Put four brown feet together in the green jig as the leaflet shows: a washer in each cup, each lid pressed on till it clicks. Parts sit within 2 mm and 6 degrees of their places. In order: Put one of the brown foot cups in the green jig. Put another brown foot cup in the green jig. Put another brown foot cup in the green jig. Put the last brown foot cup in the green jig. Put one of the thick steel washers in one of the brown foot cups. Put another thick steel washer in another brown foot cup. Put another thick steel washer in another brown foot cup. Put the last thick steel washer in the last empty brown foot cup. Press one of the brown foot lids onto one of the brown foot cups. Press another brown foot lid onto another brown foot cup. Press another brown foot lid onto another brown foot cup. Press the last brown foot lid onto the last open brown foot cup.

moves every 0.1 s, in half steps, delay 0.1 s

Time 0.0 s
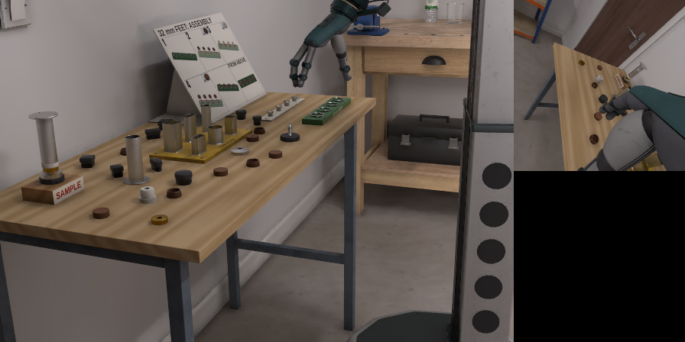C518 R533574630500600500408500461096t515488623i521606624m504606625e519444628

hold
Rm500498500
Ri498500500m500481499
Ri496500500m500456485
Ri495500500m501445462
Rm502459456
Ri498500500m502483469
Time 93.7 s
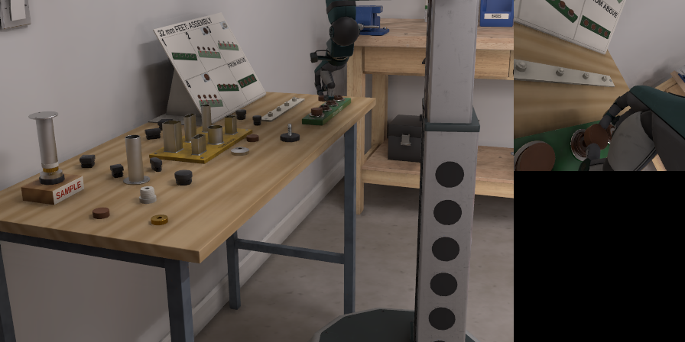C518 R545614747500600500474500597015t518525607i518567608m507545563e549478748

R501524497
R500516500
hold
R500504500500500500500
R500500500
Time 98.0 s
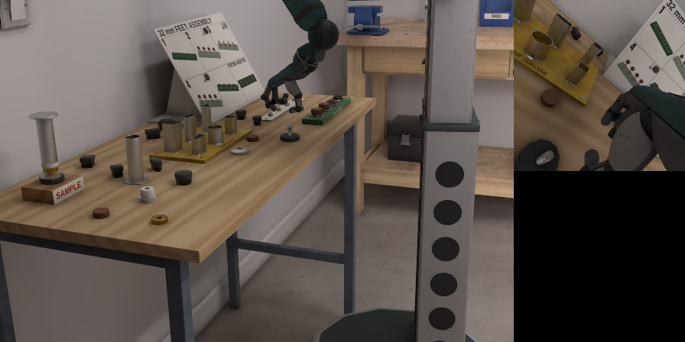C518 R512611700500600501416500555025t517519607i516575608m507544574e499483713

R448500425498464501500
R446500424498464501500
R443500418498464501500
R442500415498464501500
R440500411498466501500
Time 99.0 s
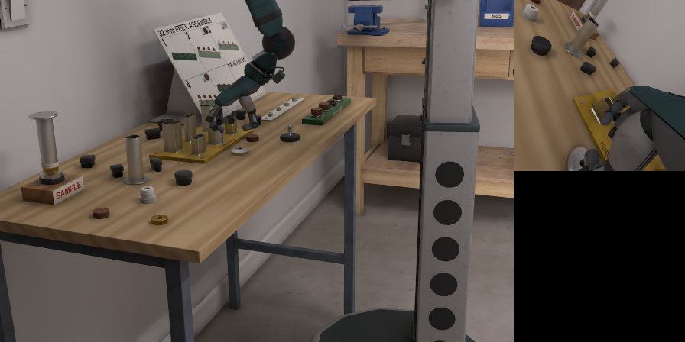C518 R481611656500600501400500493025t517519607i516575608m507544574e486473660

R439498409498478501500
R439500409500480500500
R439500409500482500500
R439498409498482501500
R442498410498484501500
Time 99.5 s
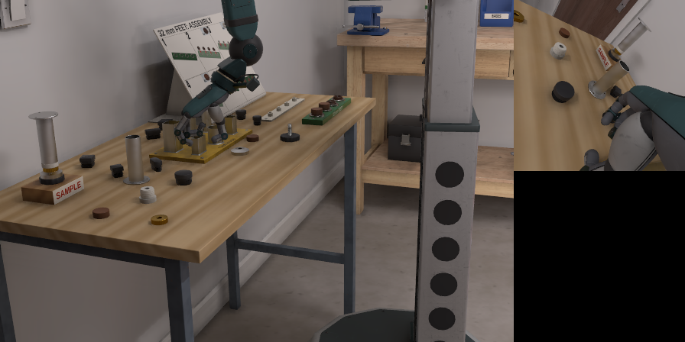C518 R464611632500600500404500472025t517519607i516575608m507544574e489470643

R442498410500486500500
R440498411500486500500
R440500411498488501500
R440500411498490501500
R440498411498490501500
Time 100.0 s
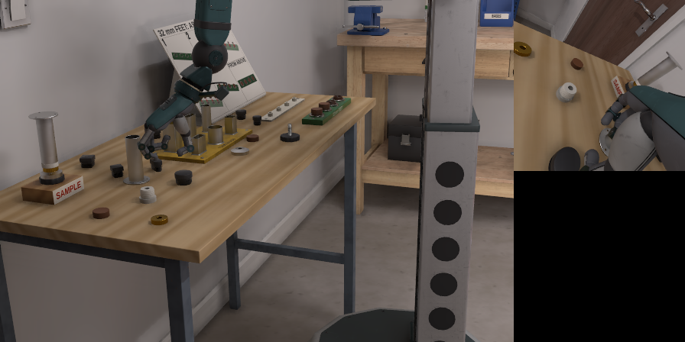C518 R447611607500600500409500459025t517519607i516575608m507544574e493473632

R440498411500490500500
R441500413501490502500
R441502413499490503500
R441506413499492503500
R445514422498494501500
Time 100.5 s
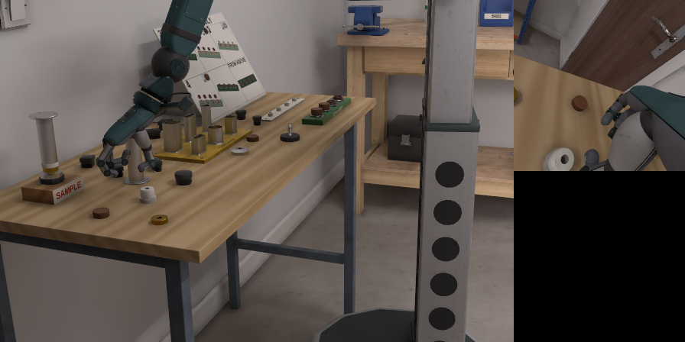C518 R430611583500600501413501451025t517519607i516575608m507544574e495485624

R456524437498496501500
R472530458
R486530478499498503500e511566500
R494520492
hold
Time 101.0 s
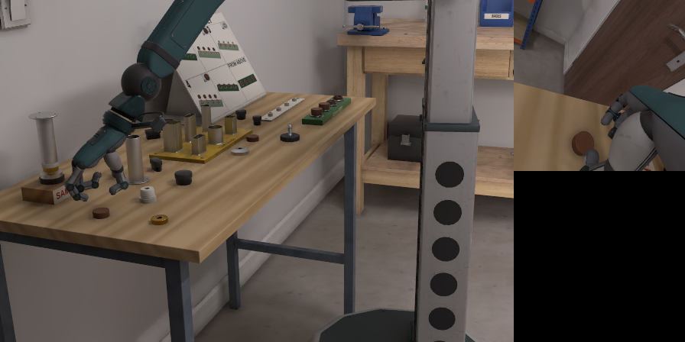C518 R420617568500600500415500447025t517519607i516575608m507544574e499508622

hold
hold
R501514502
R503528503
R503532503
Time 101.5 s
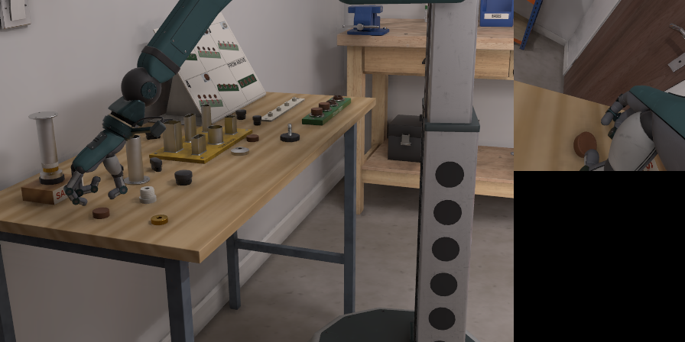C518 R420619568500600500415500447025t517519607i516575608m507544574e500510622

R500524500
R500514500
hold
hold
Rt501506500i501494500
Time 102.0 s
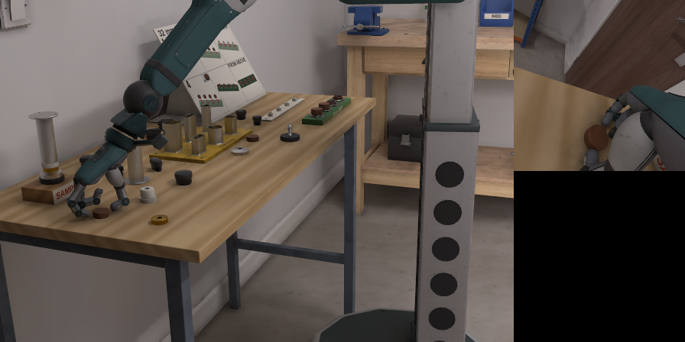C518 R420625568500600500415500447025t517519607i516575608m507544574e502518623

Rt501512500i501488500
Ri501489500
Rt500505500i500497500
Rt499496499i500498498
Rt499498498i501496497m500500497
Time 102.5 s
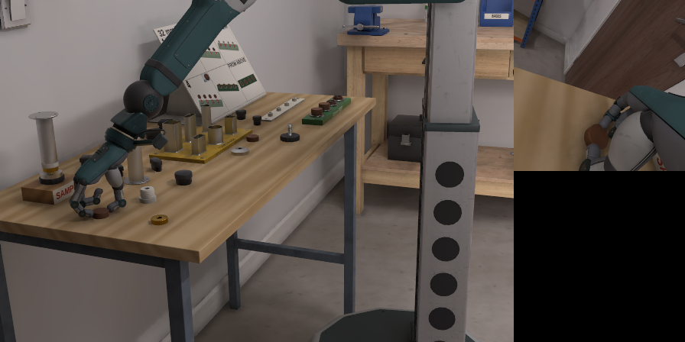C518 R420625568500600500415500447015t517526608i517568609m507544574e502518623

Rt500501498i501494497
Ri501496498m500500497
Rt501506499i501494499m500500497
Rm500500497
Ri501493498m500500497
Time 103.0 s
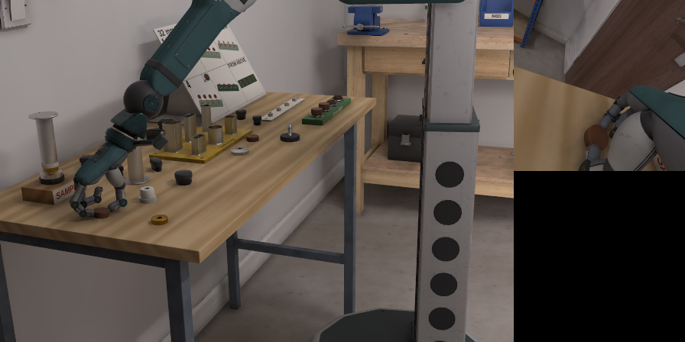C518 R420625568500600500415500447015t517525606i517566608m507544570e502518623

R500496500t500505498m500500497
R500484500
R502466504t500504498m500500497
R509448516
R524442533500502500500
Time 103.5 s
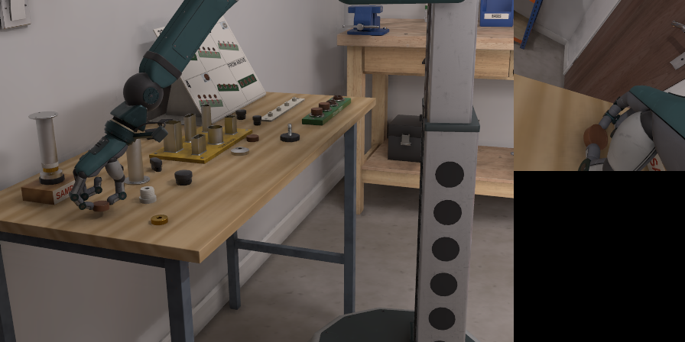C518 R420620569499600500415499447015t518525607i517567608m507544565e500511622

R540454559499506498500t499504498m500501498
R553472579501508497500
R560486589501508497500
R561496591502508499500
R561500591502510499500
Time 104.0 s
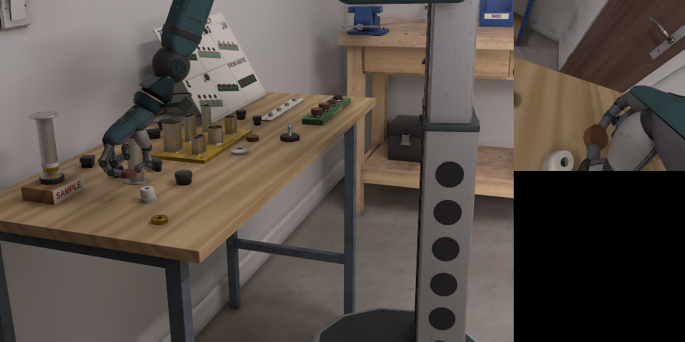C518 R435611590499600500412499453015t518525607i517567608m507545563e495480626

R561500591501510497500
R559502592502512499500
R559502592500512500500
R559502592502512499500
R559502592501514497500
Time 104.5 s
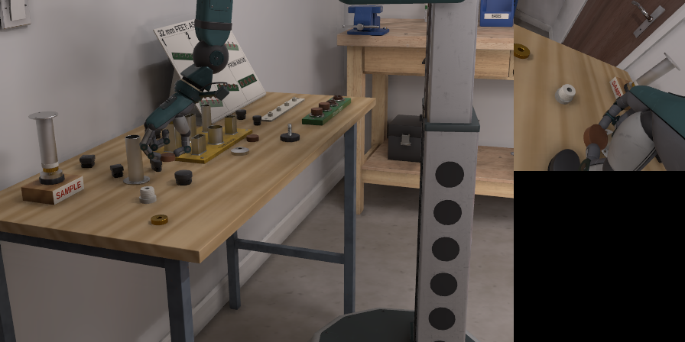C518 R450611612499600500408499462015t518525607i517567608m507545563e493473633

R559500592499516498500
R559500592500516500500
R559502592502516499500
R560502594502518499500
R560502594500520500500
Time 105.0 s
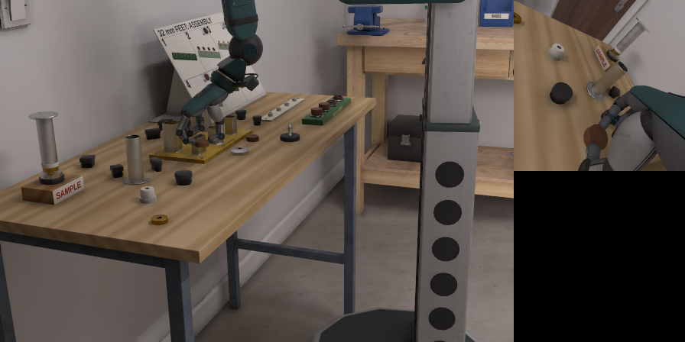C518 R466611637499600500403499476015t518525607i517567608m507545563e489470645

R559502592500522500500
R560502594501524497500
R560500594502526499500
R560500594500528500500
R560502594500532500500
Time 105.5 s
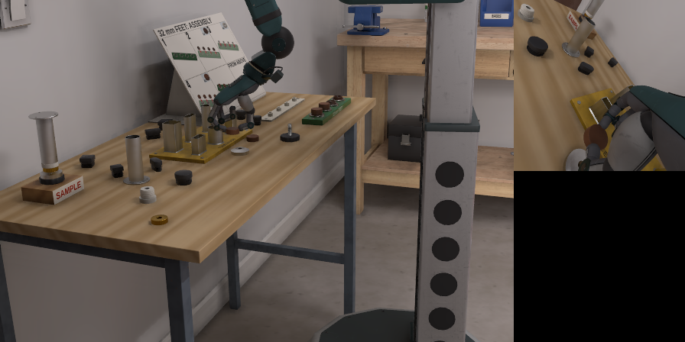C518 R485611663500600500400500502015t518525607i517567608m507545563e486474667

R560500594500534500500
R561500591502534499500
R558500590502534499500
R557502586502536499500
R555502583502536499500
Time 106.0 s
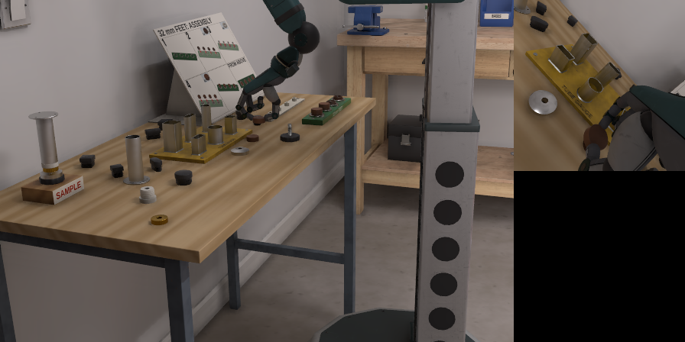C518 R501611687500600500406500535015t518525607i517567608m507545563e490480695

R552500580502536499500
R552500580502536499500
R553500579502538499500
R553500577500538500500
R553500577500536500500
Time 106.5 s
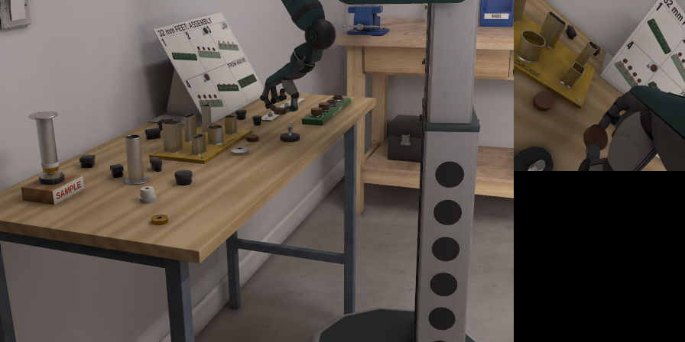C518 R514611708500600500424500565015t518525607i517567608m507545563e505481721

R553500579502536499500
R556500580502536499500
R558500584502536499500
R559500587501536497500
R563498590501534497500
